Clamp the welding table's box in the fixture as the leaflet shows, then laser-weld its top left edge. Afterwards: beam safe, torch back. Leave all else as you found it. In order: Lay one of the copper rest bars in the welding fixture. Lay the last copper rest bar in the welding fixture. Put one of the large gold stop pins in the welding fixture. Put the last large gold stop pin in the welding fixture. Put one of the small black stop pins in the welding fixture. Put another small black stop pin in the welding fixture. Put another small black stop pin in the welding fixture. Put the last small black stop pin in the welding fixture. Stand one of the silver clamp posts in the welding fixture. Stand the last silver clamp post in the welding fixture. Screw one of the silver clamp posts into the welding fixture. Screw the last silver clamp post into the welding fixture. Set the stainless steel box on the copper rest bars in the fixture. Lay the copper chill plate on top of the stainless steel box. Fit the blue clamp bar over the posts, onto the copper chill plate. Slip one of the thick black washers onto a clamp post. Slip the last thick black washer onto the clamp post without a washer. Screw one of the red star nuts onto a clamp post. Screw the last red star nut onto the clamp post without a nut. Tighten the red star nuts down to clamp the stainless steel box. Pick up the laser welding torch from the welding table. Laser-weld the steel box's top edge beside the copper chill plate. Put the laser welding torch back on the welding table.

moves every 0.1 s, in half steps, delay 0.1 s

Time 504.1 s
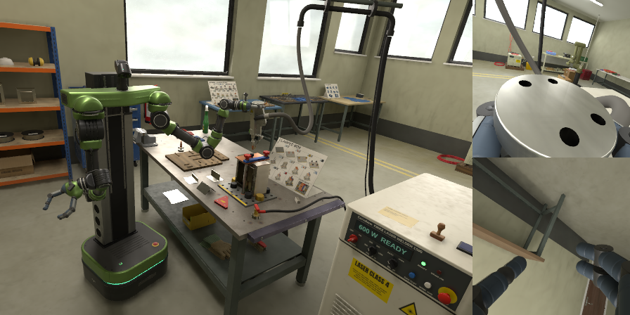C521 R317683517460559430589542485056t500463645i512536646m488536646e315709610 L547586721597499525525486404020t500530644i512495641m488490641e460669715

L490484496
L490484496
hold
hold
hold
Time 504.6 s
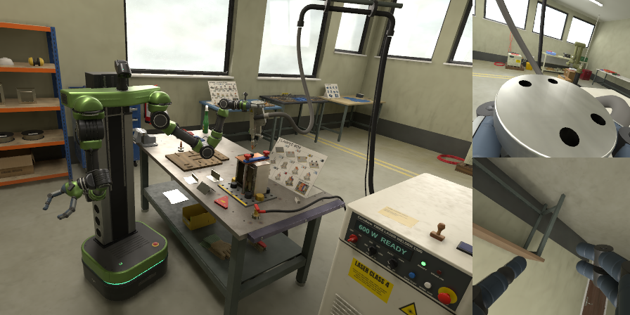C521 R317683517460559430589542485056t500463645i512536646m488536646e315709610 L547586720597500525525486404020t500530644i512495641m488490641e460669715

hold
B503498503
B511493511
B522486523
B532479535
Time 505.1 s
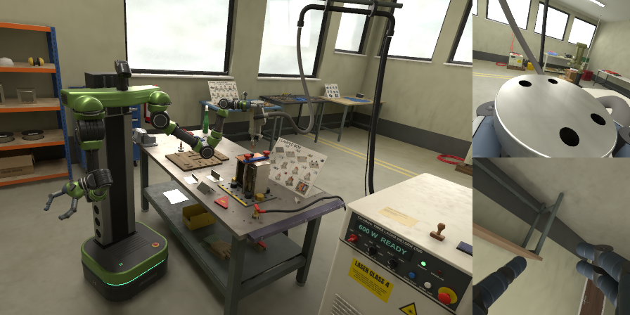C521 R323682513463559428590542487056t500463645i512536646m488536646e319709605 L546585723596499528528485405020t500530644i512495641m488490641e460669714

B542473545
L495490494498502503500 B549469552
B555466558
B557465561
B558465561
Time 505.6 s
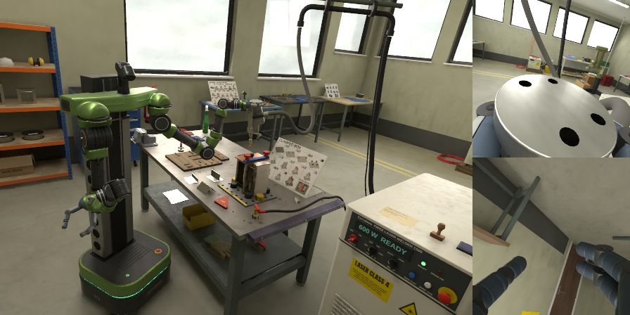C521 R363683484477559423591542505056t500463645i512536646m488536646e341709575 L543586733589500545545486412020t500530644i512495641m488490641e460669709

B555466558
B550469554
B543473547
B534478537
L493488500 B524484526
